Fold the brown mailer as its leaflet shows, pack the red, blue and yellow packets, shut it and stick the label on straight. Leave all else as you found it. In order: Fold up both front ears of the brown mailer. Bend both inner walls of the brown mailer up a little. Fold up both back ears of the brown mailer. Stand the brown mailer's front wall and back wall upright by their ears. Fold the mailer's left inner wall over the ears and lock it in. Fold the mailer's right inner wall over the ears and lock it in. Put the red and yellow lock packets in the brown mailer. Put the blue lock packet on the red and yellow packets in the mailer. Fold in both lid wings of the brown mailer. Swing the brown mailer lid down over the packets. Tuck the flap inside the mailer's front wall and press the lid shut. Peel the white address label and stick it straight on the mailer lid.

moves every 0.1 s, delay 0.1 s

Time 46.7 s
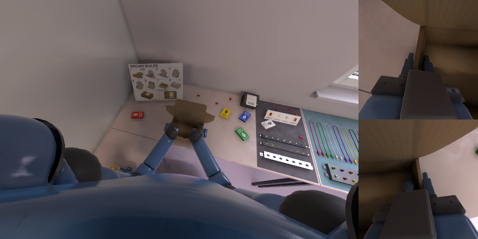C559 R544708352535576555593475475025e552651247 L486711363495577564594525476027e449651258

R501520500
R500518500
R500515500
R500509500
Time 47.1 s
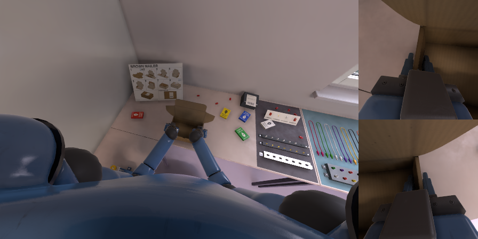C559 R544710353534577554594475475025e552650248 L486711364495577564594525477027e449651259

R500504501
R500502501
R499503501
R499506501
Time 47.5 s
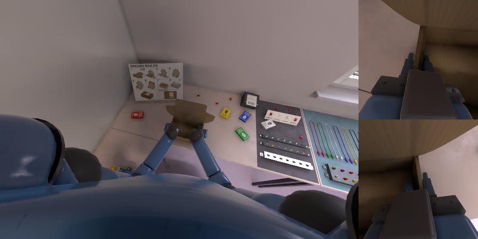C559 R544710352535577554594475475025e552650247 L486711363495577564594525476027e449651257

R499509501
R499512501
R500515501500500498510
R500516501
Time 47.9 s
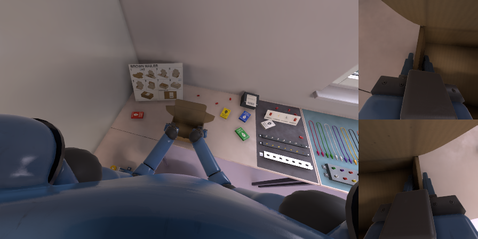C559 R544710353535577554594475475025e552650248 L486711364495577564594525477027e449651259

hold
R500517501
R500517501501500498505
R501513501
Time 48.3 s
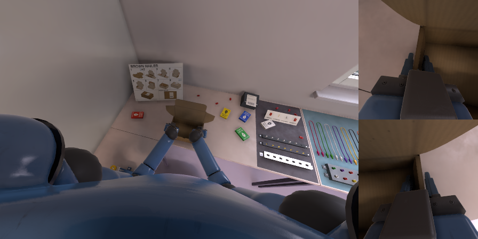C559 R544711352534578553594475476035e552650249 L486711363495577564594525477027e449651258

hold
R502514501502502498500
hold
R502514501
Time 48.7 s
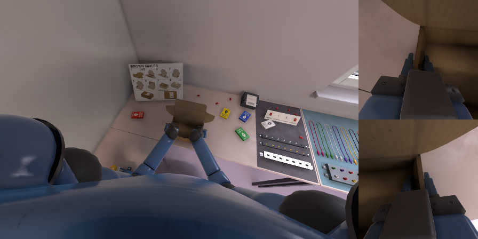C559 R544711353534578553594475477031e552650249 L486711364495577564594525477027e449651259

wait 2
R502509501503501499506 L498503501501501500510
R502504501 L498501501
R502499501 L498498501
R501494501502501500500 L499496501500500500500
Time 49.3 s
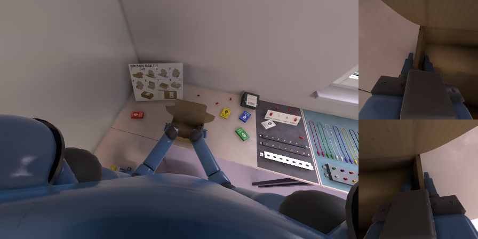C559 R544711351534578552594475476035e552650247 L486710362496577564594525476029e449651257

R497490500496502510500 L504493504492499494500
R493484500489503519500 L509487508483498489500
R495470499485502520500 L508473507478499490500
R502458498483502516500 L502461505477500495500
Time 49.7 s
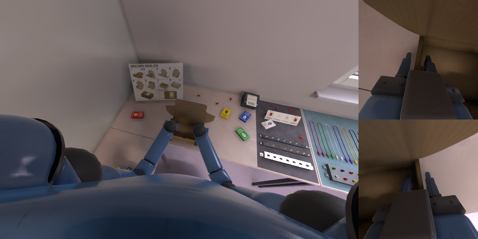C559 R543705351521588542596489474037e552650249 L488706365502586550596512475037e452651261

R520462495485503511500 L488461504478505498500
R538473493490504507540 L474469506482512500540
R551488491496505503500 L459485511489520502500
R559500490500506500500 L449497516495526503500
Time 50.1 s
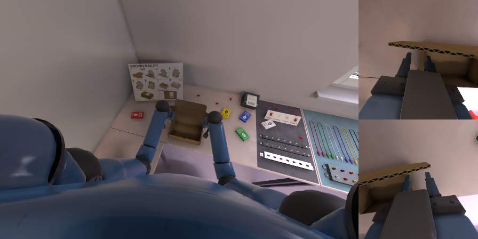C559 R554691349508596526596500471037e554649255 L481691367509597524592501461037e455649276

R562506491502507499500 L445503517498528502500
R560506497503507498500 L445505517498529502500
R550506517503507498500 L445506517498529503500
R538505540503508498500 L445505518499529503500
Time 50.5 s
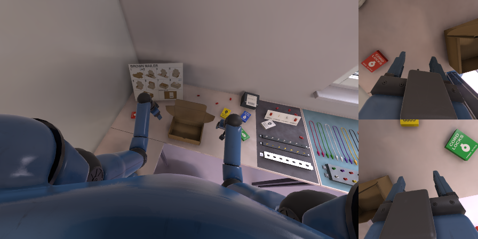C559 R580693347512595527592500461077e558650253 L457692375514598515568501426073e450646286

R526503555503508498500 L445505518499528502500
R517502561503507498500 L444505518499528502500
R513501562503506498500 L445504517499528503500
R512501559503506498500 L448504516499527503500
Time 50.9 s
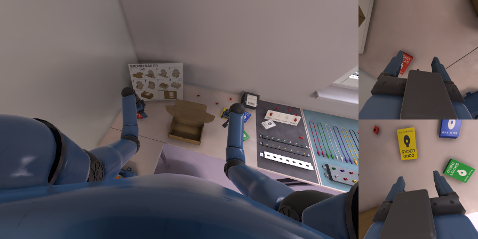C559 R590695370517594529587500452077e563644271 L432694382516599506531501405077e441640299

R510500549503505498500 L457503513499523502500
R506500537502504499500 L468502509500517502500
R503500521 L483500505500509502500
L495499501
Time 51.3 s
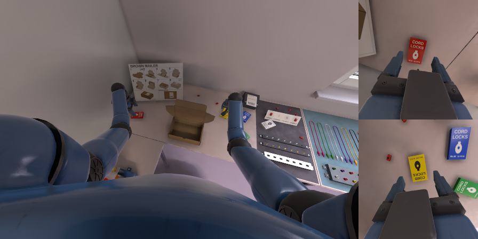C559 R595695389520593530584500446077e567632292 L415696388514599500501500400077e432630311

hold
hold
hold
L500501500
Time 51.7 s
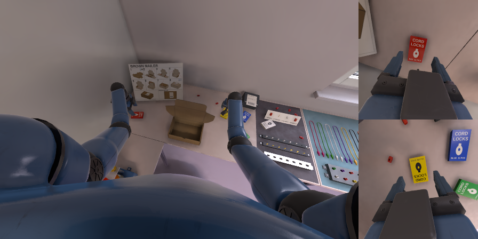C559 R595695390520593531584500446077e567631294 L415695388514599500500500400077e431630312

R499500501
R499500501 L500501500
L500501500
hold
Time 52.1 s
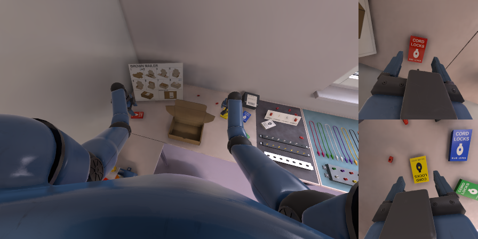C559 R594695390520593531584500446077e567631294 L415696388514599500500500400077e431630312

hold
R500501500 L500500500
R500505500e500505500 L500504500e500504500
R500510500e500511499 L500510500e500511500
R500513500e500515499 L500513500e500514500
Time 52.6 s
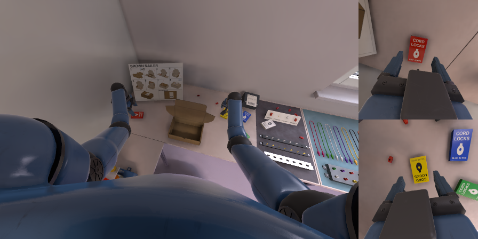C559 R594695390520593531584500446077e567631294 L415696388514599500500500400077e431629312

R500510500e500512499 L500510500e500511500
hold
hold
hold
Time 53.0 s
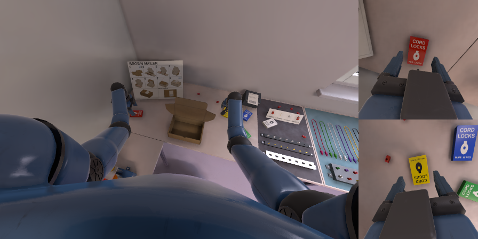C559 R594695390520593531584500446077e567631294 L415696388514599500500500400077e431629312

hold
hold
R501512501 L500513500500501499500
R501524501501500500496 L500525500500501499496
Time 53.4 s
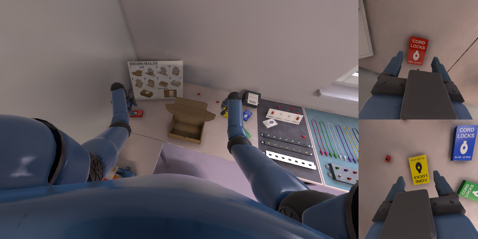C559 R594695390520593531584500446077e567631294 L415696388514599500500500400077e431629312

R501527501 L500527500
R501524500 L500523500
R500518499 L500518500
R500511499 L500512499
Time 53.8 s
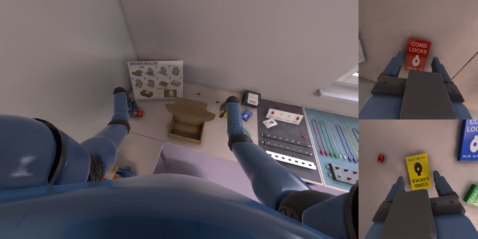C559 R595706390520593532584500446074e567628296 L415707388515599500499500400077e430627315

R499505500 L499505500
hold
R500500500 L500500500
R500500500500500500483 L500500499500500500483
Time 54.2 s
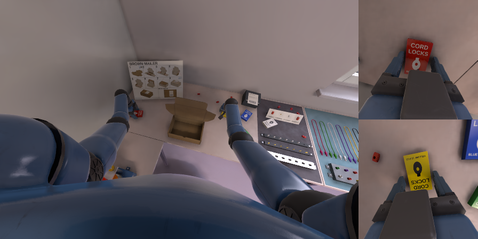C559 R595709390520593532584500446073e568627298 L415710388514599500499500400073e430625316

hold
R500499500
hold
hold
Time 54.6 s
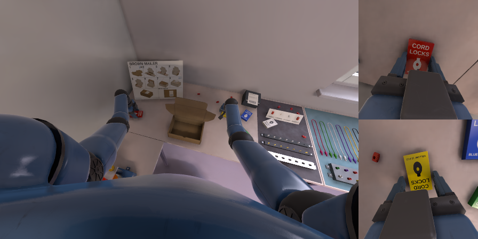C559 R595709390520593532584500446073e568627298 L415710388514599500499500400057e430626316

hold
R500498500 L500498500
R500489500 L500489500
R500478500 L500478500
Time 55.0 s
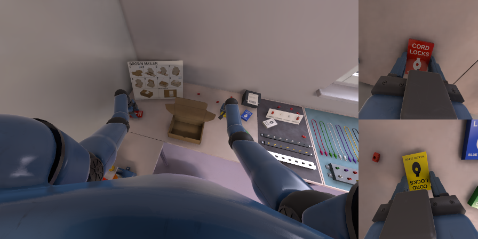C559 R595709390520593532584500446057e568627298 L415710388514599500499500400057e430626316

R500473499 L500472499
R500474499 L500474499
R500484499 L500484499
hold
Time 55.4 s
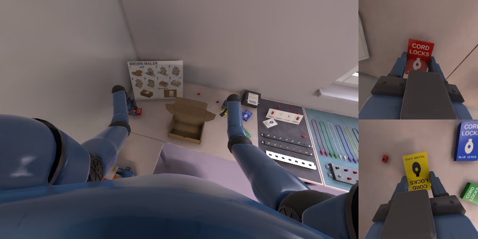C559 R595699390520593532584500446057e567630295 L415699388514599500499500400057e431629313

hold
L500500501
hold
hold
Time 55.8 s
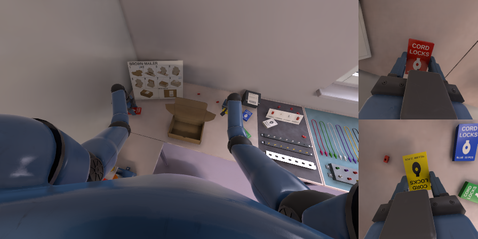C559 R595697390520593532584500446057e567631294 L415698388514599500499500400057e431629312

R501498499
L500498499
hold
L500499500
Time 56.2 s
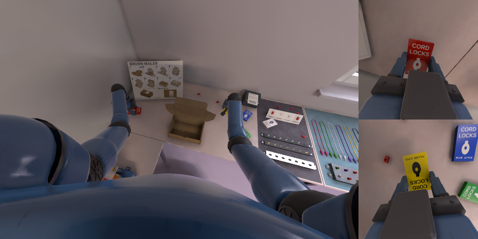C559 R595697390520593532584500446057e567631294 L415698388514599500499500400057e431629313

hold
hold
R494496486500498500500
R488493470500496500500
R483491455500494500500
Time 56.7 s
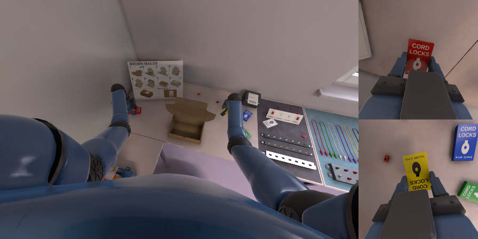C559 R594696388520593532584500447057e566633291 L415698388514599500499500400057e431629312

R480489447500493500500
R478489443500493500500
R477489442500492500500
R474489443499492500500
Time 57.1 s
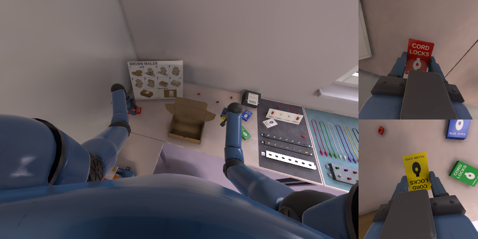C559 R586692367517592534589500455057e561645269 L415698388515599500499500400057e431629313

R469489446499492500500
R459491455500492500500
R449494466500492500500
R442496477499493500500
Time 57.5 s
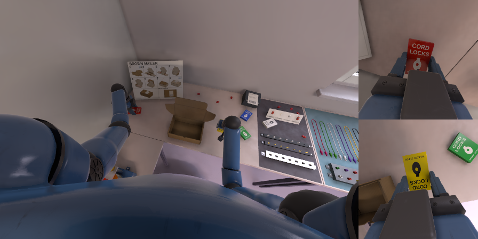C559 R572688344513592536594500466057e556651246 L415698388515599500499500400057e431629313

R439497487499494500500
R439498502
R440499514
R441503520500499501500
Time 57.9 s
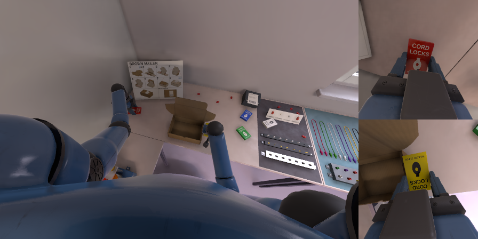C559 R546686339511593536596499474057e555651242 L415698388514599500499500400057e431629313

R445511520
R463528513
R483543506 L503499498500499500500
R495542501 L514496493500492500500
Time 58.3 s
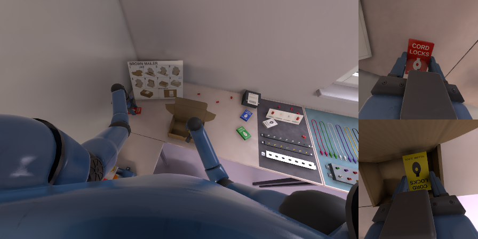C559 R525692347510593536597499474057e550649252 L415698388514599500499500400057e431629312

R500532500 L527494487500483500500
R501522499 L539492481500475500500
R501514499500500500512 L546491477500470500500
R500506499 L549490476499467500500
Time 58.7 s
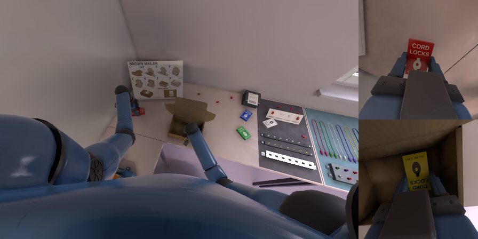C559 R523707347510593536597500474057e549649253 L425696383514599504523500403057e437637303

L550490476499467500500
L550491476500467499500
R500499500 L550491476500467499500
R500486501 L550490476499467499500
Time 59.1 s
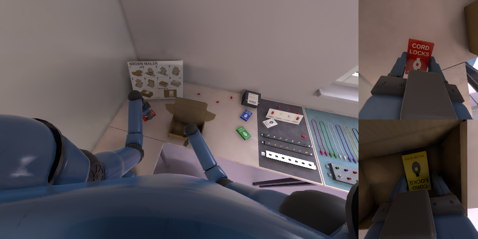C559 R523709347510593536597499474069e549649253 L447691372510599510567500425057e447645288

R500470500 L550490476499468499500
R503455500 L551492478500472500500
R509449500501501500500 L553493480500478500500
R528461500501503500500 L556496484500488499500
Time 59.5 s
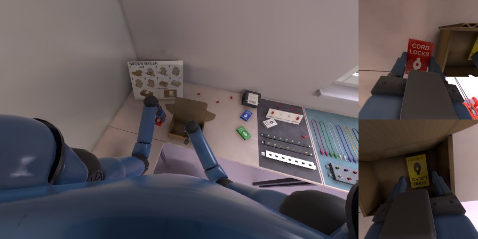C559 R524697347510593536597500474069e549649253 L469687362505599513593500464057e453648278

R549478499501506499500 L559499487499496499500
R561493498501508499500 L559505489
R563501499501508499508 L554512490
R564504499501508499500 L535529493
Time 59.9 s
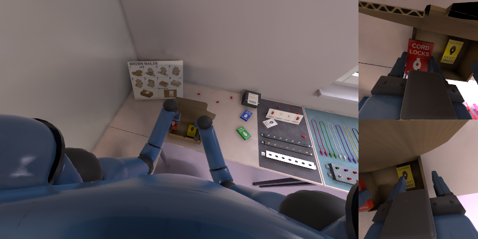C559 R542686347513592537594500467069e553650249 L494687356503599513597500474057e459648278

R563503499502508499500 L514543497
R562504502502507498500 L503542500
R561504508501507498500 L499532501
R560505518501508498500 L499521501
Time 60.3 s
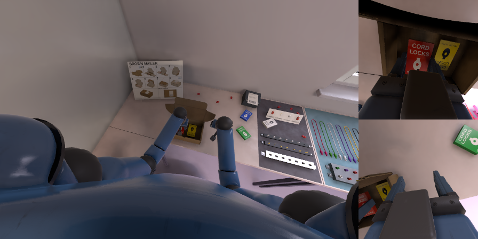C559 R569687347518591537590500457077e556650247 L504702354504599513597500474057e461648277

R557506527502508499500 L500514500500500500512
R555507532502508499500 L500507500
R553506534501508498500
R553505535501508498500
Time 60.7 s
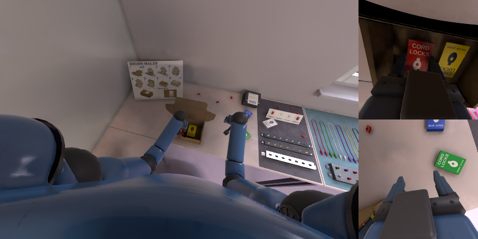C559 R595690357523590537585500447077e561648259 L504709354504599513597500474057e461648277

R553505536502508499500
R552506535502508499500
R550505533502507499500
R542504528502506499500
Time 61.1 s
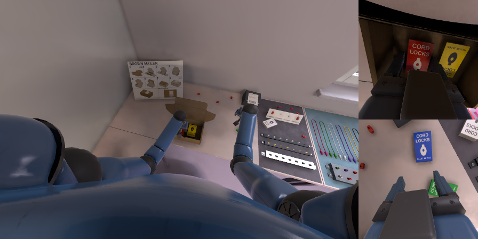C559 R618693372529589535578500437077e571641277 L504709354504599513597500474069e461648277

R530502521501504499500
R516501511501502499500
hold
R500499500
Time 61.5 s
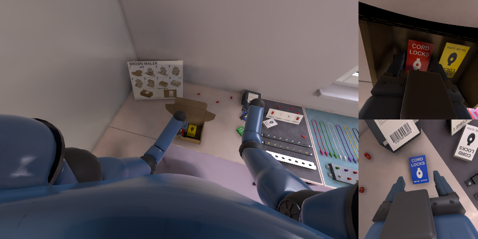C559 R631694381532588535573500432077e579632288 L504709354504599513597500474069e461648277

hold
hold
hold
R499501501
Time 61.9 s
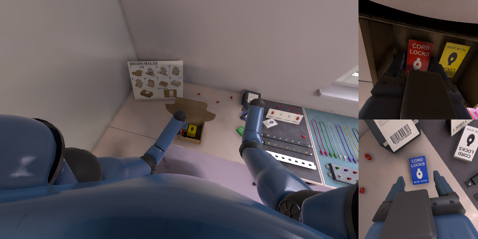C559 R632694381532588535573500432077e579632289 L504709354504599513597500474069e461648277

hold
hold
hold
R501512501 L500484500
R502524502500501500496 L499467500
